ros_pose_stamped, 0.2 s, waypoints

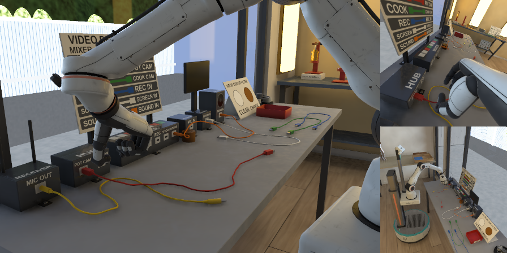R 661 232 74, 32 -1 -95, 9 -99 4, 17, tips 24 40 154, 24 94 156, 9 61 105, -14 57 94, -30 56 85. Base. Camera -25 703 372, 65 -72 -25, -74 -67 0
pose: {position: {x: 0.6613, y: 0.2319, z: 0.0744}, orientation: {x: 0.985, y: 0.049, z: 0.163, w: 0.011}}
gripper: {position: 0.0167}
thumb: {thumb_x: 0.0242, thumb_y: 0.0397, thumb_z: 0.1545}
index: {index_x: 0.0241, index_y: 0.0939, index_z: 0.1562}
middle: {middle_x: 0.0092, middle_y: 0.0614, middle_z: 0.1051}
ring: {ring_x: -0.0140, ring_y: 0.0574, ring_z: 0.0938}
little: {little_x: -0.0300, little_y: 0.0555, little_z: 0.0845}
base: {forward: 0.0000, left: 0.0000, turn_left: 0.000}

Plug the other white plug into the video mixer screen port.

pose: {position: {x: 0.6617, y: 0.2321, z: 0.0748}, orientation: {x: 0.985, y: 0.049, z: 0.163, w: 0.011}}
gripper: {position: 0.0168}
thumb: {thumb_x: 0.0242, thumb_y: 0.0398, thumb_z: 0.1544}
index: {index_x: 0.0237, index_y: 0.0939, index_z: 0.1560}
middle: {middle_x: 0.0092, middle_y: 0.0615, middle_z: 0.1053}
ring: {ring_x: -0.0141, ring_y: 0.0579, ring_z: 0.0931}
little: {little_x: -0.0299, little_y: 0.0550, little_z: 0.0837}
base: {forward: 0.0011, left: -0.0077, turn_left: 0.000}
